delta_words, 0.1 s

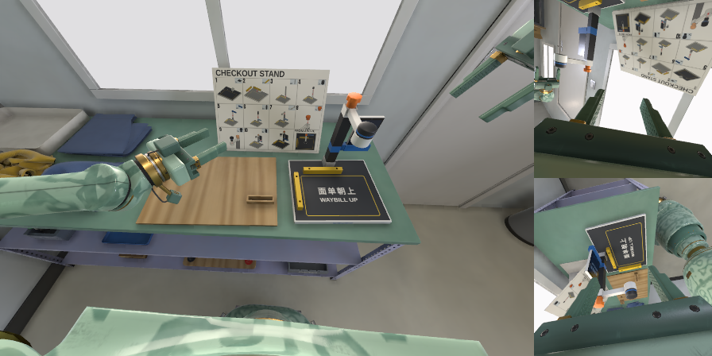R 417 192 341, -41 91 0, 1 0 -100, 80. L -129 278 325, 69 9 72, -72 0 70, 60. Base. Head 4 52. Camera 530, 0 79 61, 100 0 0

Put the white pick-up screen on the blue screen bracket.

R right 9 up 5 near 10 tipaway 0 L right 0 B500500500
